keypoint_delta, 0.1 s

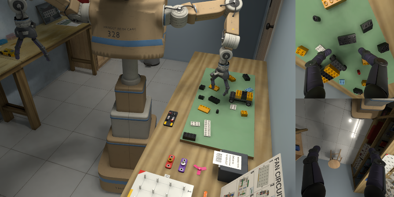R -524 488 1038, 0 100 0, 99 0 -12, 126, tips 0 -74 146, 0 74 147. L 420 792 1236, 0 100 0, -55 0 83, 72, tips 0 44 146, 0 -44 147. Base. Camera 892, 0 57 82, 100 0 0

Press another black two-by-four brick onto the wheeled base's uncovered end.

R500500500 L485515498490501488506501512t500500500i500500500 B500500500
